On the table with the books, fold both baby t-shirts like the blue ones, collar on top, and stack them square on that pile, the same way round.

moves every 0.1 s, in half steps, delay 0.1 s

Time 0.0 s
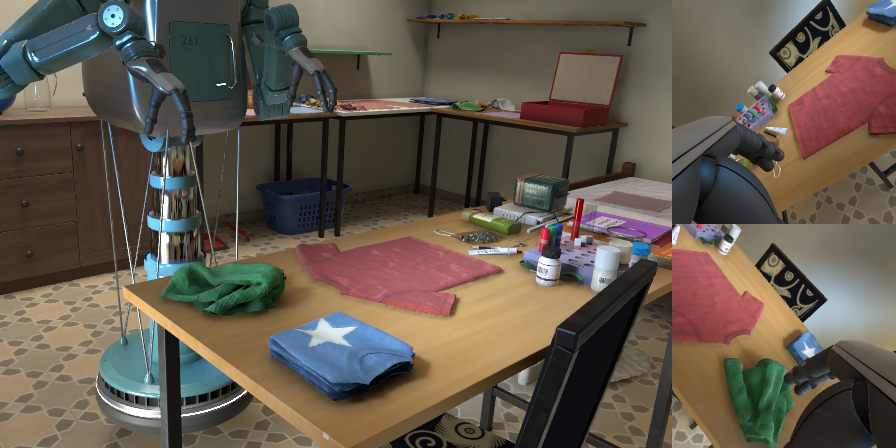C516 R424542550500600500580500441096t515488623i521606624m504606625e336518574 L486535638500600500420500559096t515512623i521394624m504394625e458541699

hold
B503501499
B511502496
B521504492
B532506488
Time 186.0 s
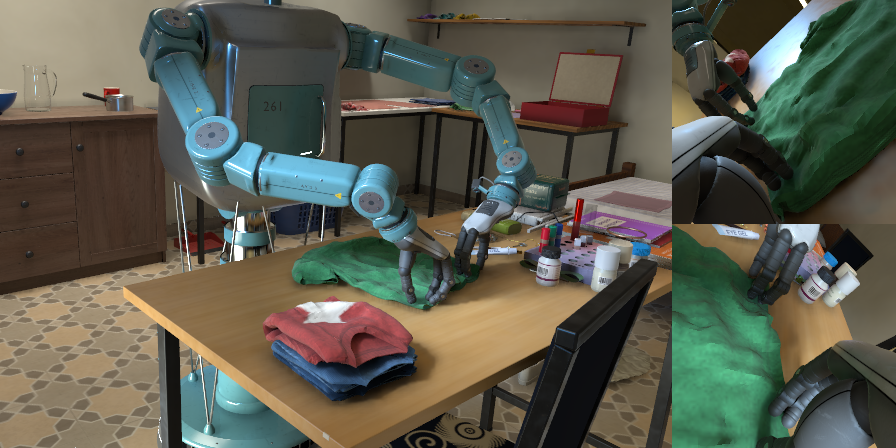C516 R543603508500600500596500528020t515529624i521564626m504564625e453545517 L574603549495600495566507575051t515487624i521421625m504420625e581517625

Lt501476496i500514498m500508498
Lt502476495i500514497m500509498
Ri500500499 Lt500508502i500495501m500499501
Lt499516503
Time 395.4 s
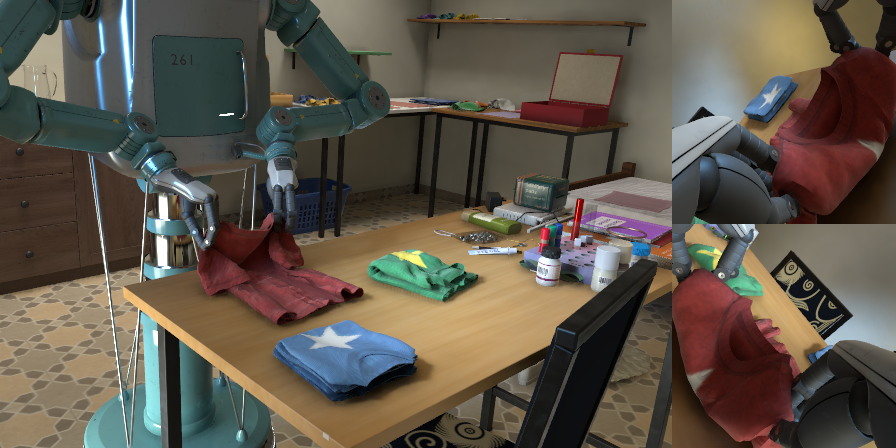C516 R444588523515599494589484458000t511546622i520552625m504555626e368522485 L477588552505599485471516594000t513454622i524448624m504444625e520534635

R491524509498500499500 L493524510498500499500
R493518505 L494518508
R496512504e503504504 L496512504
R497506501e504500500 L499506502
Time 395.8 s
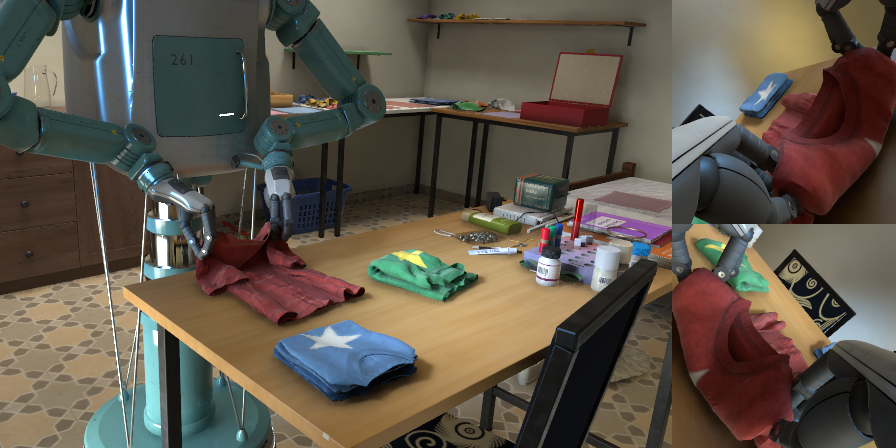C516 R443592525516599493589483459000t511546622i520552625m504555626e367524486 L476592554505599484471517594000t513454622i524448624m504444625e518535636

Re503498499
hold
L500500500
hold
L500500500498500499500
R504500497499502497500 L501500498
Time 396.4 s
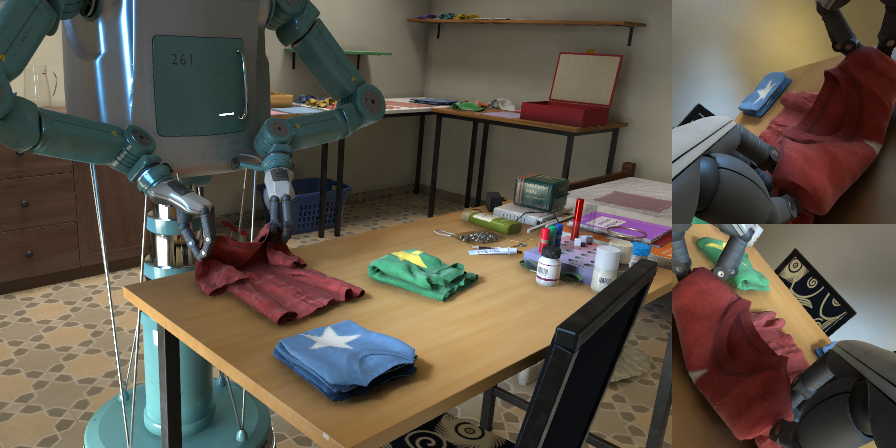C516 R443592525515599493589483459000t511546622i520552625m504555626e368524486 L476592554505599484471517594000t513454622i524448624m504444625e518535636

R504500496 L504500496498500499500
R506500492497500496500 L508500493496500500500
R510502489498500495500 L510502489494500499500e506496496
R511502487497500492500 L513502488494500499500
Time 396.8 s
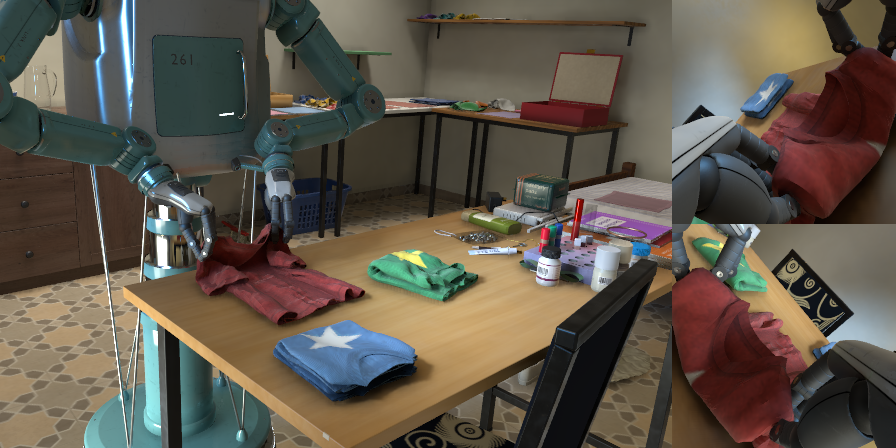C516 R444592523518598492589480458000t511546622i520552625m504555626e367524486 L477592552506598481471520594000t513455622i524448624m504444625e518535636

R512502486497500492500 L513502487493500496500
R513502484496500494500 L516502486491500496500
R514502485496500491500 L514502485490500497500
R515502483496500491500 L516502486492500498500
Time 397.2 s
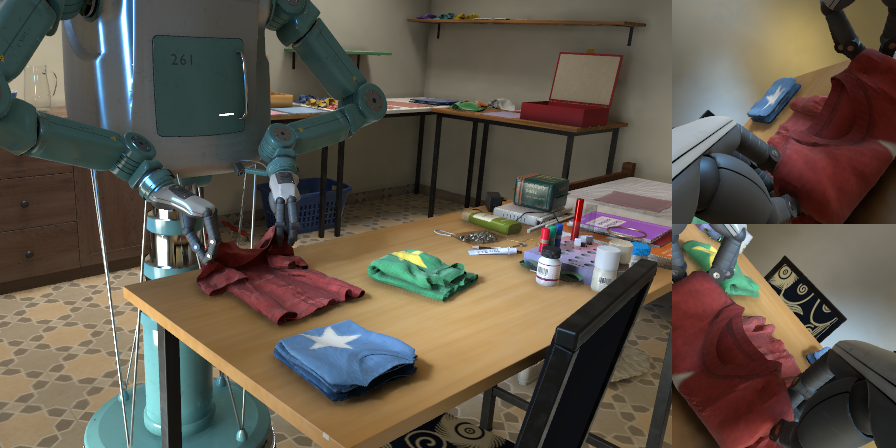C516 R447593520523597490588475459000t511546622i520552625m504555626e367524487 L480593549508597476472526592000t513455622i524448624m504444625e519535636

R515502483496500491500 L516502486492500498500
R513502482496500491500 L517502484490500497500
R513502484497500492500 L516504486490500497500
R513502484497500492500t507523488e505498498 L513502487492500498500
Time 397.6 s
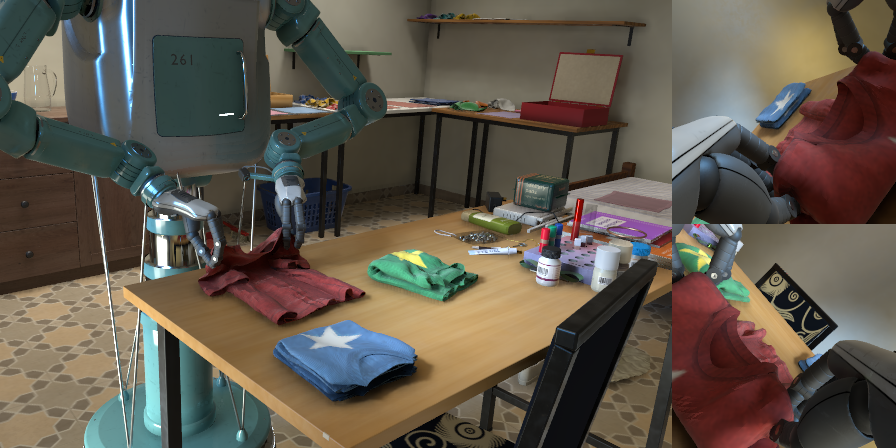C516 R450593517529595487586468460000t511546622i520552625m504555626e367524487 L484593546509595469472532591000t513455622i524448624m504444625e518535637

R513502487496500494500 L513502488495500497500
R512502490496500494500 L511500487495500497500
R508502493 L507502490494500499500
R504500496499500497500 L505502494
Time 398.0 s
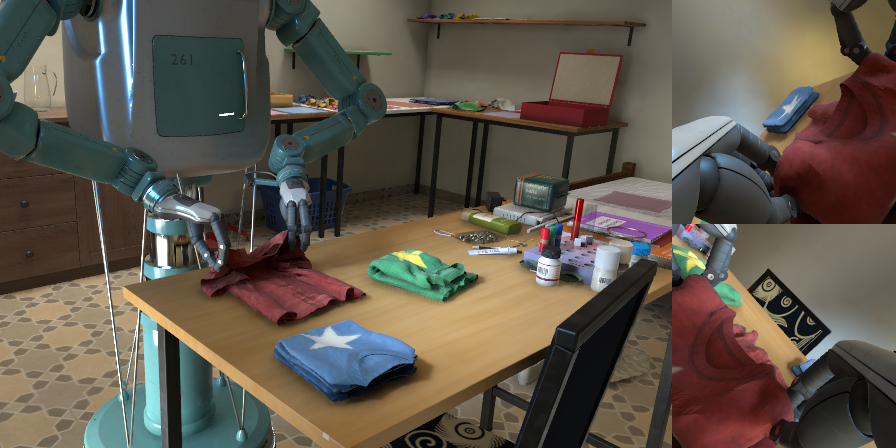C516 R453594514533593485584463461000t511546622i520552625m504555626e368524487 L486594543511593465473536589000t513455622i524448624m504444625e518535636

R503500495
hold
hold
hold
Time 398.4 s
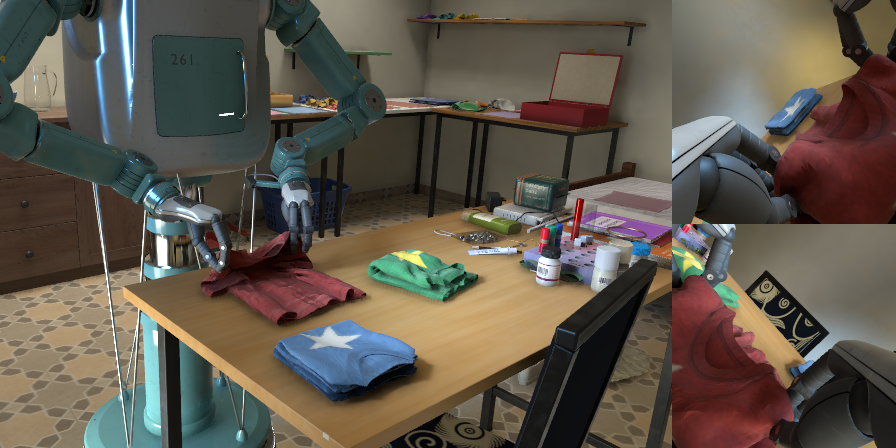C516 R453594513534593485584463461000t511546622i520552625m504555626e368524487 L487594543511593464473537589000t513455622i524448624m504444625e518535637

hold
R503492499 L501492498
R504484496501500503500 L503484495503500499500
R508474493502500505500 L507474490506500501500
R510464489504500506500 L511464487508500502500e522480482
R513454484504500506500 L514452485507500504500e529476479
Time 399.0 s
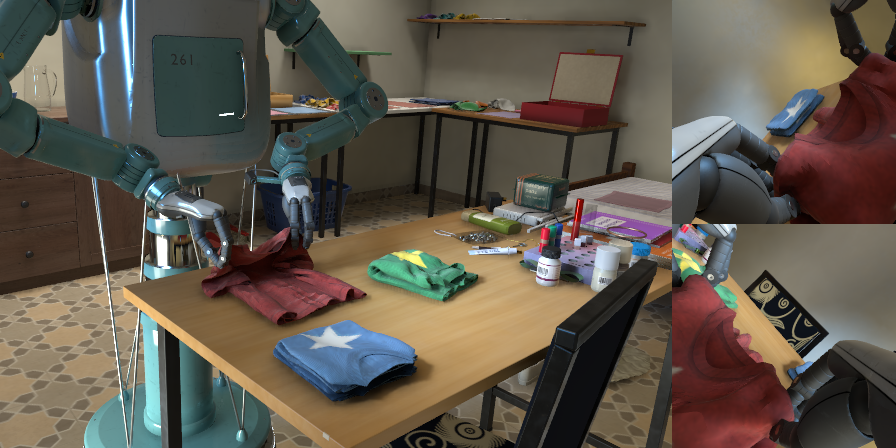C516 R454590512532594485585465461000t511546622i520552625m504555626e368521485 L488590541510594467473535590000t513455622i524448624m504444625e521533634

R516448481504500509500 L516446481510500503500e528474476
R519442480504500509500 L517444479510500503500e526474475
R520440479503502508500 L518440478508500502500e524472474
R517444479502502505500 L517444479505500503500e523472476
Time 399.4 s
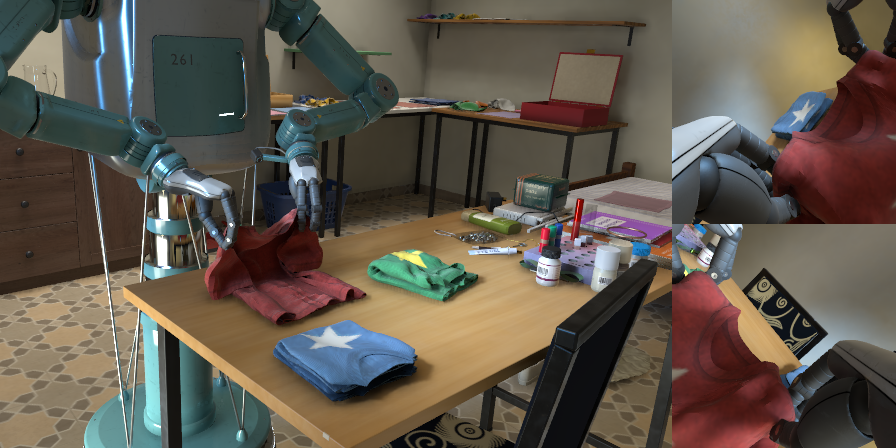C516 R458578508526596488587471460000t511546622i520552625m504555626e370513480 L491579538508596473472528592000t513455622i524448624m504444625e527527629

R520446479503500504500 L518446478504500502500
R521448477 L521448477
R521448475500500500500e511462483 L522448473
R525448472498500499500 L525446472
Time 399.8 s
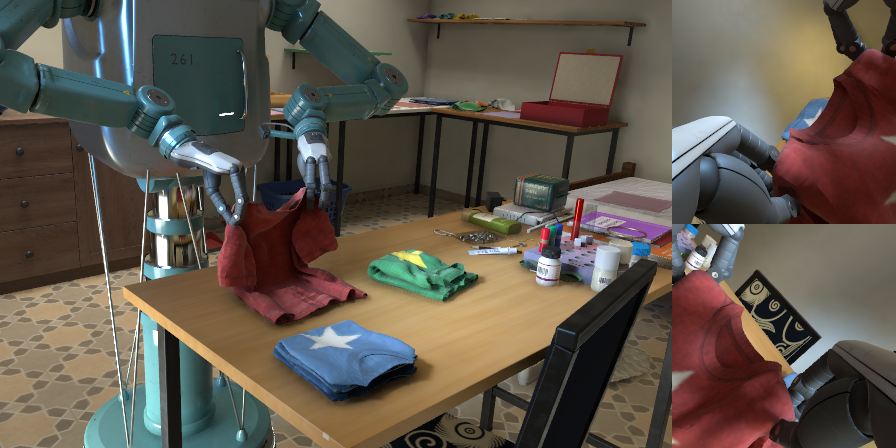C516 R462567504524597490587474459000t511546622i520552625m504555626e372506476 L495567533508597475472526592000t513454622i524448624m504444625e531522625

R529446470 L527446469498500499500
R530446466499500497500 L530444466
R531446464 L533446465498500499500
R532446462499500497500 L534446463496500498500e515466479
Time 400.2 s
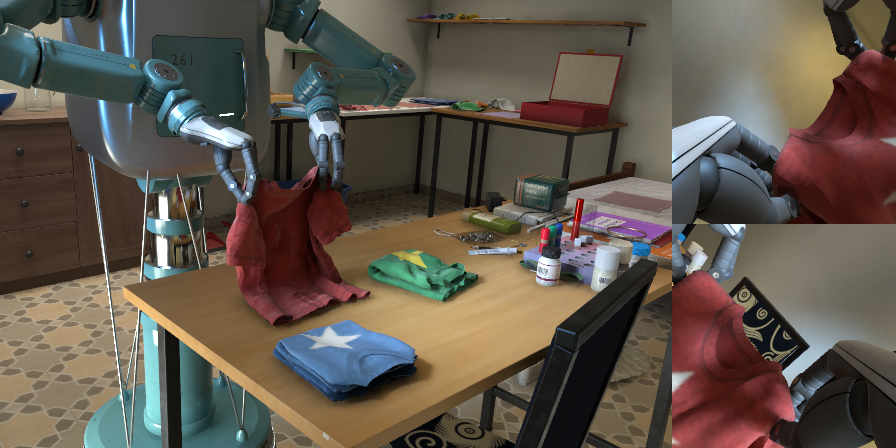C516 R467557498525596489587473459000t511546622i520552625m504555626e374500474 L500557527508596474472527592000t513454622i524448624m504444625e533517622

R532446462497500496500 L532448462496500500500e515466479
R531450464 L531450464496500500500
R530454466499500497500 L530452466496500498500
R529458470499500497500e512468495 L529456468
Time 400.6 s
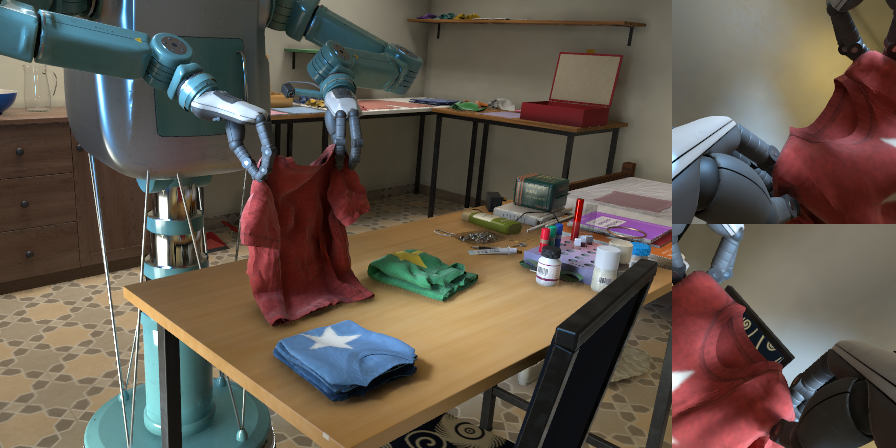C516 R474545489526596488587471460000t511546622i520552625m504555626e376492472 L508545519508596472472529591000t513454622i524448624m504444625e537510616

R526462470497502496500 L528462471496500498500
R524464474497500496500 L524466474
R523468476499500497500 L523468476496500500500
R522468473500500496500 L521468475
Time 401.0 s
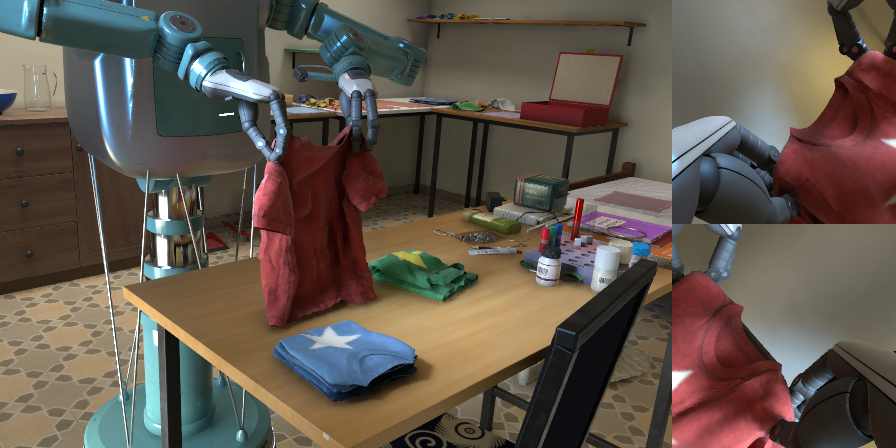C516 R480537483528595487586469460000t511546622i520552625m504555626e378487471 L514537513509595470472532591000t513454622i524448624m504444625e538506613

R521470475498500495500 L523470476496500498500
R521470475 L523470476
R523472476497500496500 L522472478496500498500
R522472478 L521472477
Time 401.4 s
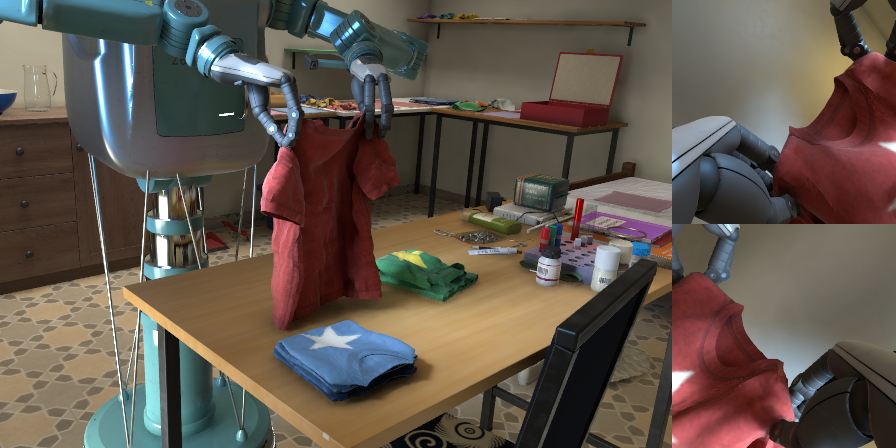C516 R485530478531594486585466460000t511546622i520552625m504555626e380484471 L518531507510594468472534590000t513454622i524448624m504444625e539503611

R520474479499500497500 L520474479496500500500
R517476479499500497500e509482500 L517476479496500500500
R516480481497500496500e509484500 L518480482496500498500
R514482485 L514484485
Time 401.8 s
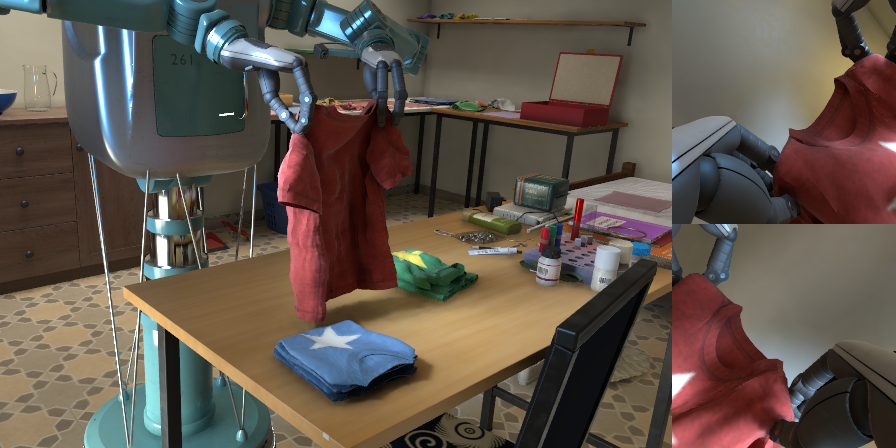C516 R488526474532593485585464461000t511546622i520552625m504555626e382481471 L522526503510593466473536589000t513454622i524448624m504444625e539501609

R511488487499502497500 L513486488498500499500
R507490490 L509488491
R505494494 L504494496
L501498498
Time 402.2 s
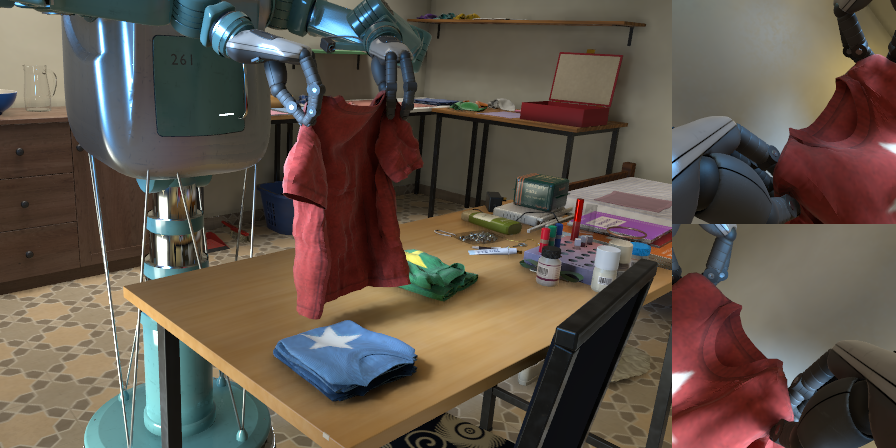C516 R491523471534593484584463460000t511546622i520552625m504555626e383480471 L525523500511593464473537589000t513454622i524448624m504444625e539499607

R500498500
hold
hold
hold
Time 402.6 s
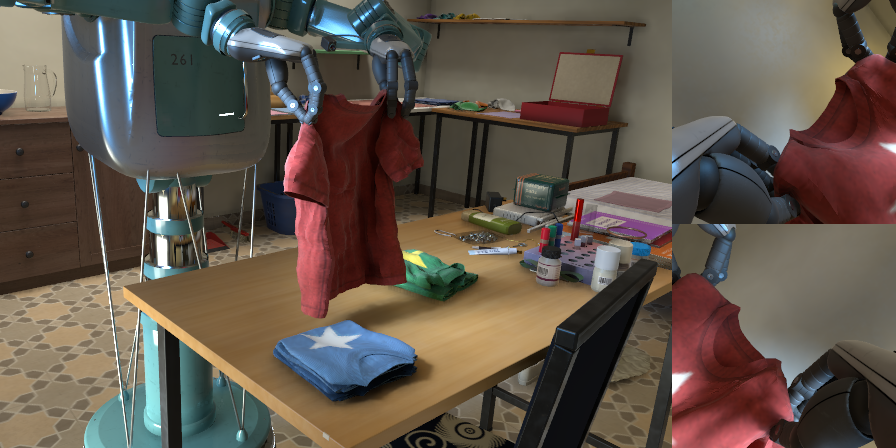C516 R491522471534593484584462460000t511546622i520552625m504555626e383480471 L525522500511593464473537589000t513454622i524448624m504444625e539499607

hold
hold
hold
hold
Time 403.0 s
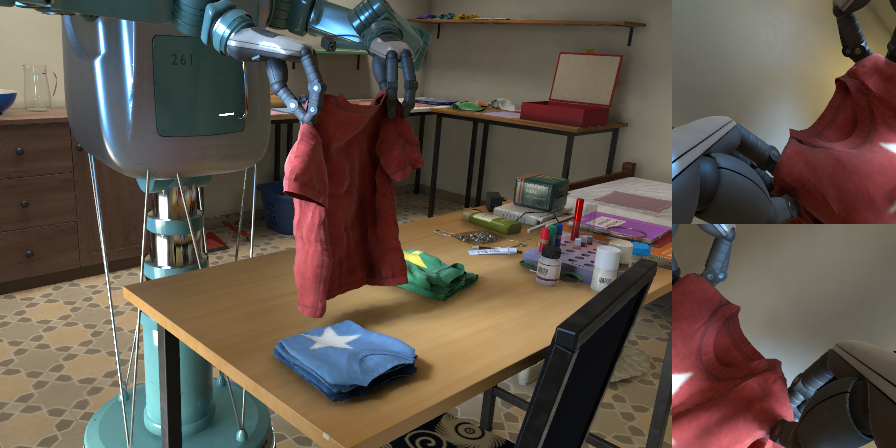C516 R491522471534593484584462460000t511546622i520552625m504555626e383480471 L525522500511593464473537589000t513454622i524448624m504444625e539499607

hold
hold
hold
hold
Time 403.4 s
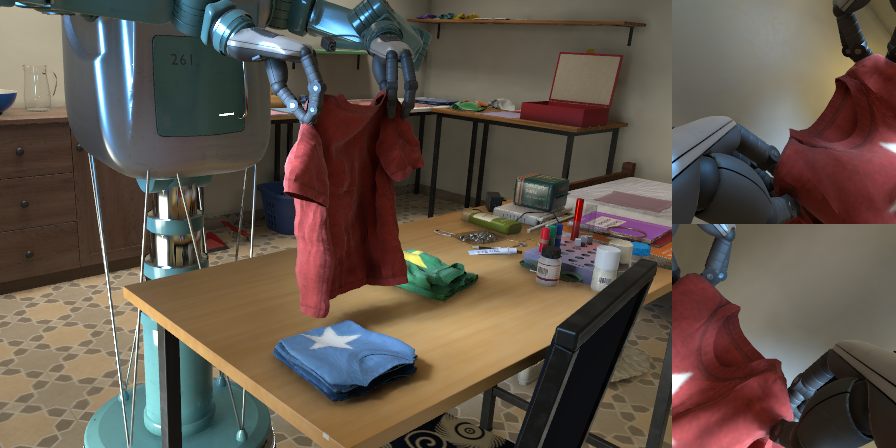C516 R491522471534593484584462460000t511546622i520552625m504555626e383480471 L525522500511593464473537589000t513454622i524448624m504444625e539499607

hold
hold
hold
hold
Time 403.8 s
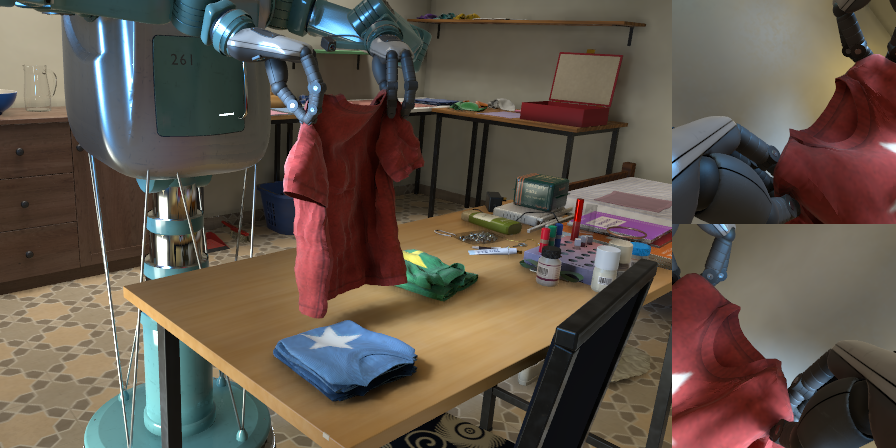C516 R491522471534593484584462460000t511546622i520552625m504555626e383480471 L525522500511593464473537589000t513454622i524448624m504444625e539499607

hold
R505498503500498500500 L505498503500498500500e503492504
R513496504500496500500 L510494507500496500500
R525492508500494500500 L518490513500494500500
R532488512500494500500 L524488519500494500500
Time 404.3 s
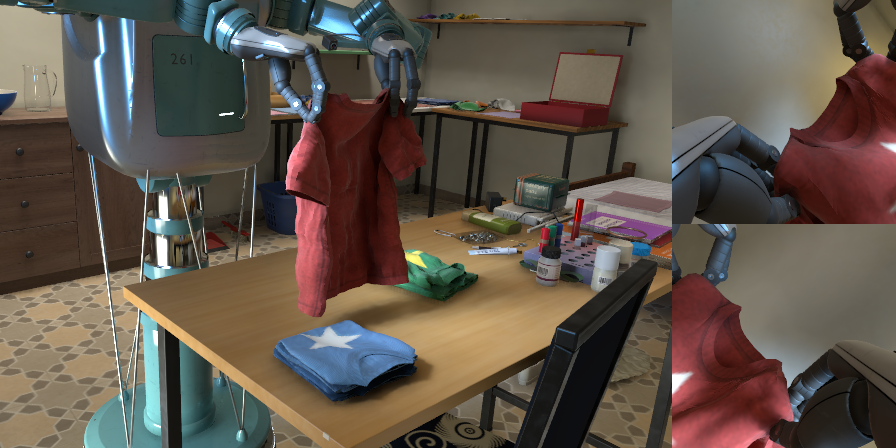C516 R494522472534593485585463463000t511546622i520552625m504555626e386479471 L527521502512593465471537588000t513454622i524448624m504444625e539498608

R537486512500492500500 L530488521500492500500
R540488513500492500500 L530488521498492499500
R540490509501492498500 L530490520498490499500
R538492505501492498500 L528494516500490500500
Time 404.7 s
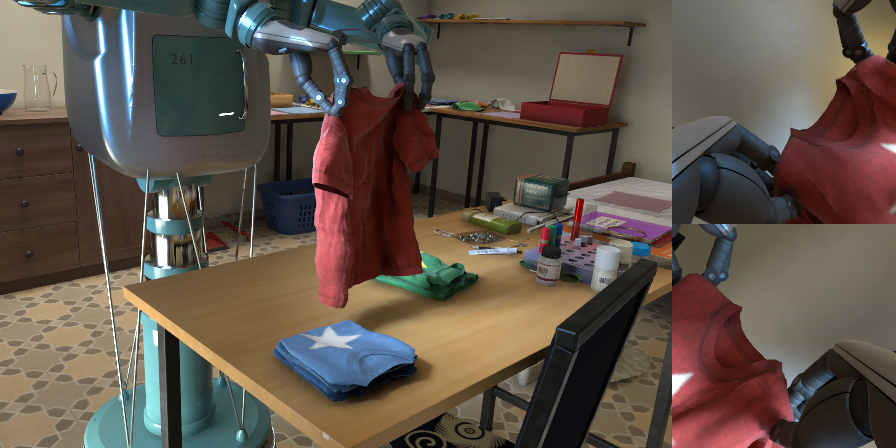C516 R502519474535593487587463467000t511546622i520552625m504555626e393478473 L533519506514593465466538586000t513454622i524448624m504444625e541497613

R537498498499490497500 L527498509500492500500
R537502494498490499500 L526502502500492500500
R538504486499492497500 L529504496498492499500
R542504483499492497500e533496510 L530506493496490498500
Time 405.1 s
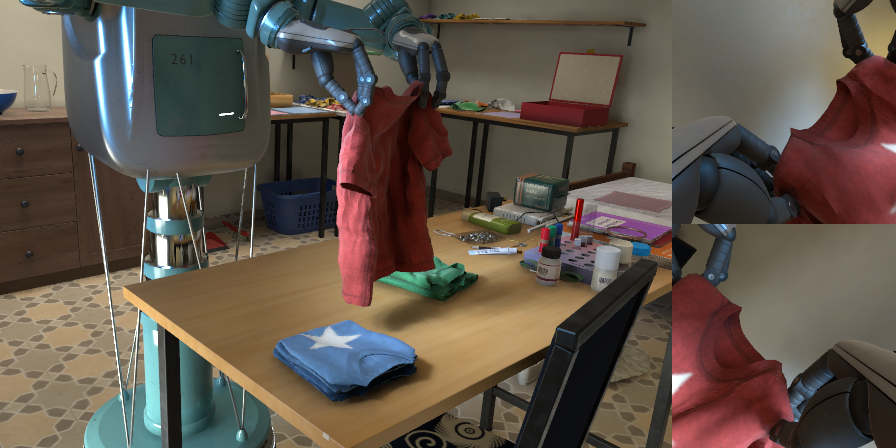C516 R510519473537592489588462473000t511546622i520552625m504555626e399477474 L539519507516592465460538583000t513454622i524448624m504444625e541497614

R540508482499492497500e535498511 L530508490496490498500
R536508482498492495500e529500510 L528508489498492499500
R528510485500494496500 L522508491498494499500
R519510489499496497500 L513510496
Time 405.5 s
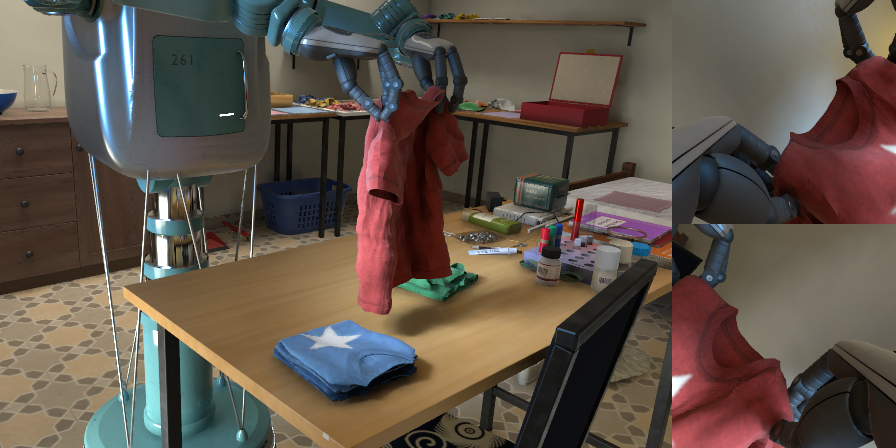C516 R518521469539591491589459478000t511546622i520552625m504555626e405477476 L545521505519592465456540580000t513454622i524448624m504444625e540498613

R508512497 L504514500498498499500
R499516502 L499514502
R493518505 L494516504
R490518506 L490520506
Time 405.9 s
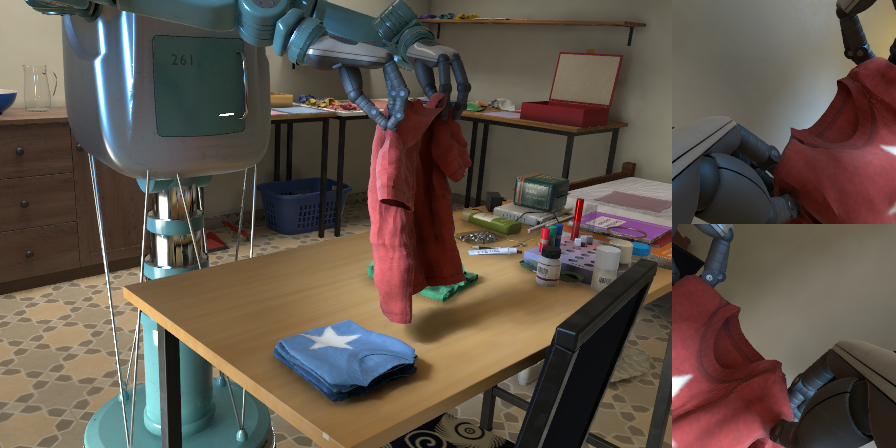C516 R518524470540591491589459479000t511546622i520552625m504555626e406479477 L545524505520591464455541580000t513454622i524448624m504444625e540500613

R487520507 L488524510e500504509
R486524511 L486524511
R485526513 L486524511
R483526512 L483526512
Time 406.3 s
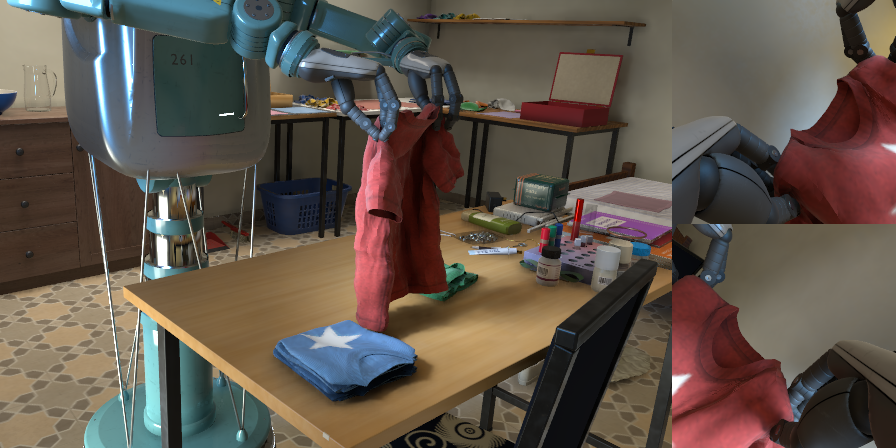C516 R516529472540591491589459479000t511546622i520552625m504555626e403483476 L542529507520591464455541580000t513454622i524448624m504444625e540502615

R483524512 L482526513
R481526515501500503500 L481526515502500501500
R478528518 L479528516
R475528519501498503500 L478530518504500502500
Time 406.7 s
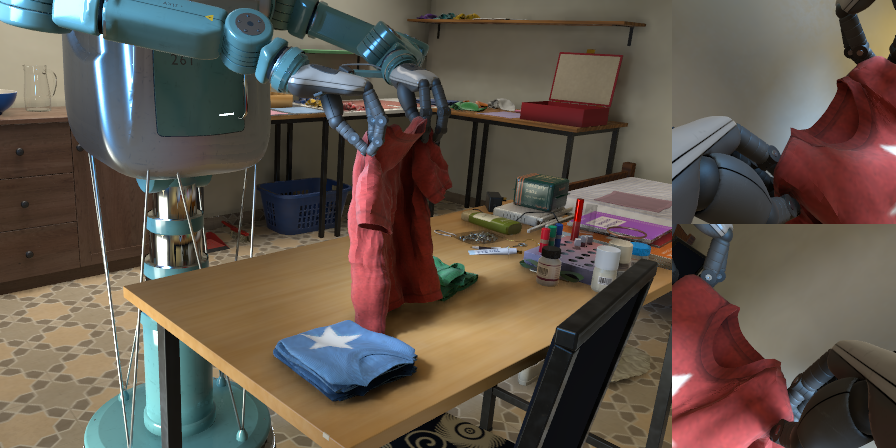C516 R511534475539592491589460479000t511546622i520552625m504555626e400488475 L538534510520592465455540580000t513454622i524448624m504444625e539505617

R474532521503498504500 L472532520
R472532520502500505500 L471530521504500502500
R470534523502500505500 L469532522505500503500
R470534525500500504500 L469534522505500503500
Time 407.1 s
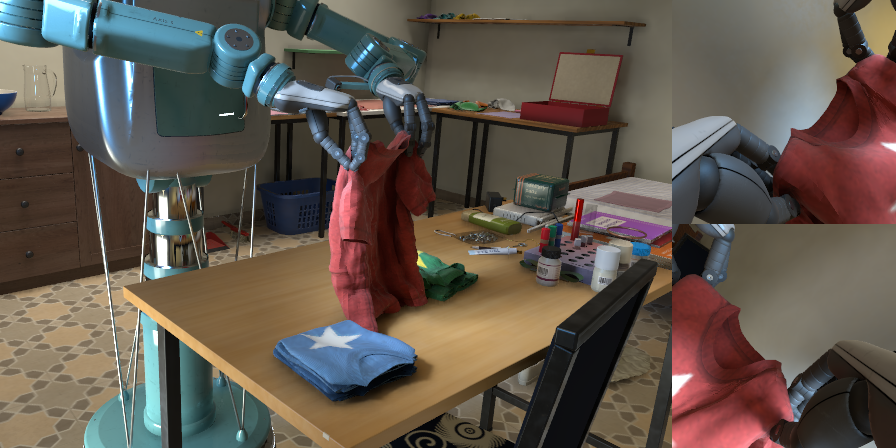C516 R506540478537593492590463479000t511546622i520552625m504555626e397491474 L533540514518593467455538581000t513454622i524448624m504444625e538508619

R468534524500500504500e480516499 L468534524505500503500
R470534525502500505500 L468534524
R468536524 L468536524504500502500
R468540524502500505500 L468540524504500502500
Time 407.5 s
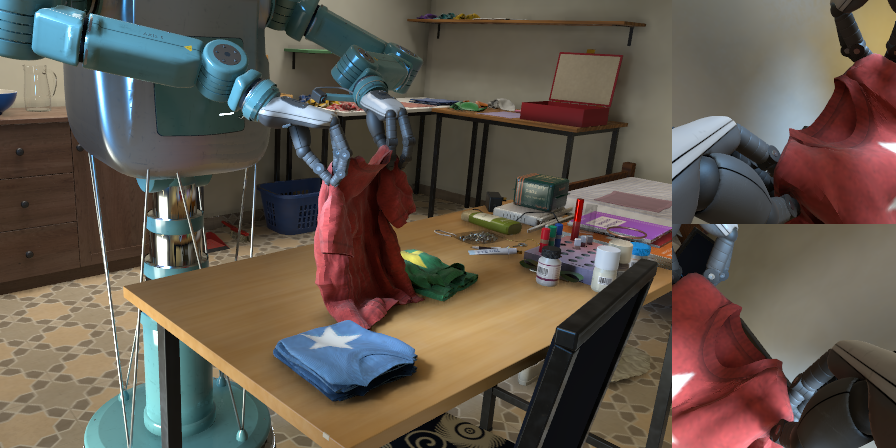C516 R499549484533594492592466479000t511546622i520552625m504555626e391496474 L526549520517594470454534582000t513454622i524448624m504444625e536512622

R465540525 L465540525504500502500e495516511
R464540527501500503500 L466540528504500502500
R463542529501498503500 L464542527504500502500
R464542527500498504500 L464544527504500502500
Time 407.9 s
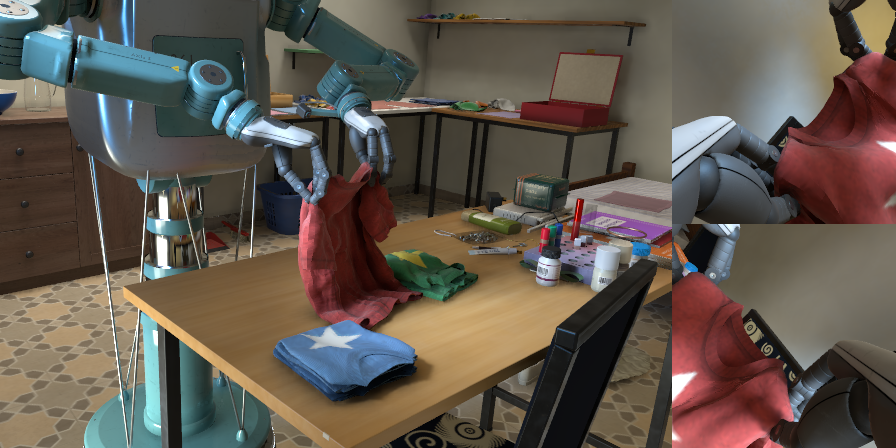C516 R491557490531595493592468479000t511546622i520552625m504555626e386503475 L518557526516595472454532583000t513454622i524448624m504444625e534516624

R463544529500500504500 L462544528504500502500
R463544529503500504500e479524507 L462544528503500504500
R462544528503500504500e479522507 L462544528503500504500
R462542526501500503500e478524509 L463542529504500502500
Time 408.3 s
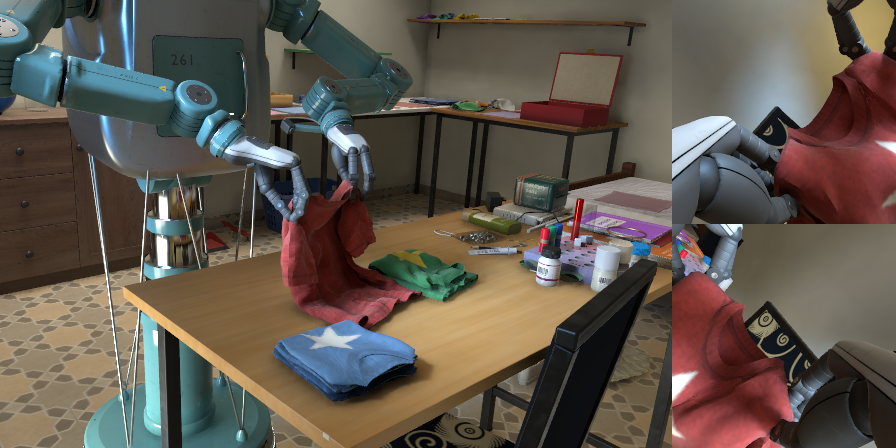C516 R483566496528596494593471478000t511546622i520552625m504555626e382508477 L510566532514596474453529583000t513454622i524448624m504444625e531522627

R463542529500500504500e479526512 L463540529504500502500
R464540527e479524512 L464540527504500502500
R465536525501500503500 L467538526
R465536525501500503500 L467536526504500502500
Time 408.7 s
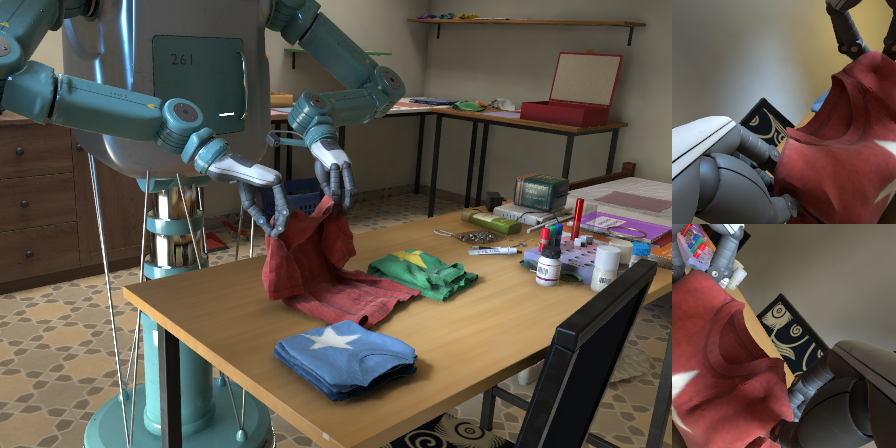C516 R475575501526596494594473478000t511546622i520552625m504555626e377513479 L503575537513596476453527584000t513454622i524448624m504444625e527526629

R467532526501500503500 L467532526
R468532524501500503500 L467532526504500502500
R466532523500500504500 L465534525e486516506
R464534527 L465534525502500501500
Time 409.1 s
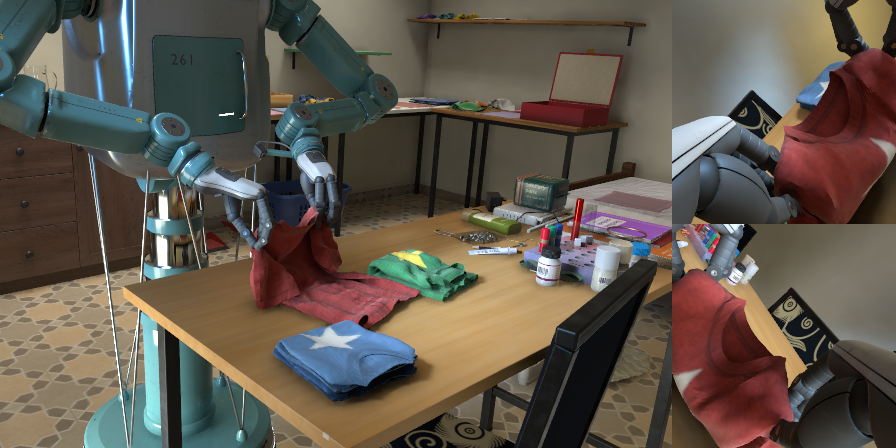C516 R468582506524597494594475478000t511546622i520552625m504555626e372518482 L495582543512597478453525584000t513454622i524448624m504444625e524530631

R464534527501500503500 L466532528504500502500
R464532527503500504500 L466532528
R468528524 L467530526504500502500
R470526523501500503500e487510509 L469526522
